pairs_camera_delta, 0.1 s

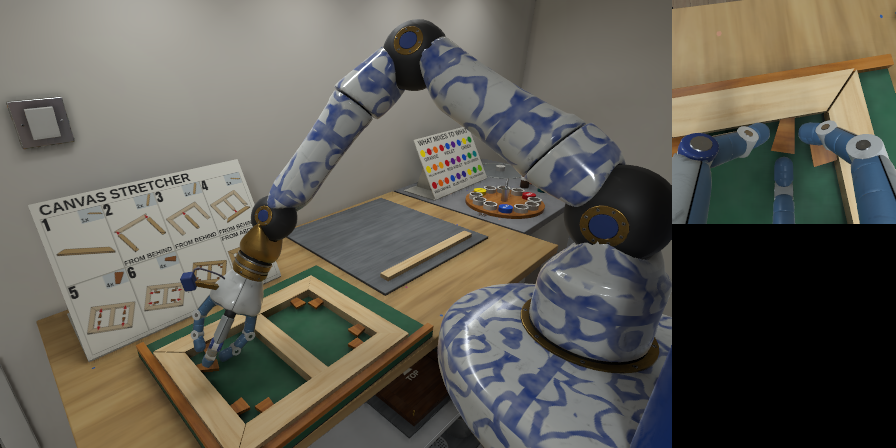R -209 215 681, -43 90 10, -11 -16 98, 31, tips 0 -23 146, 20 12 147, -20 12 146. Base. Camera 1325, -2 -91 -42

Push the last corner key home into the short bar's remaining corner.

position x=+0 y=+6 z=+3 rotation rx=-0.1 ry=+0.1 rz=-0.2 grip=-1 thumb thumb_x=+0 thumb_y=-1 thumb_z=+0 index index_x=+0 index_y=+0 index_z=+0 middle middle_x=+1 middle_y=+0 middle_z=-1 | base forward=+0 left=+0 turn_left=+0.0
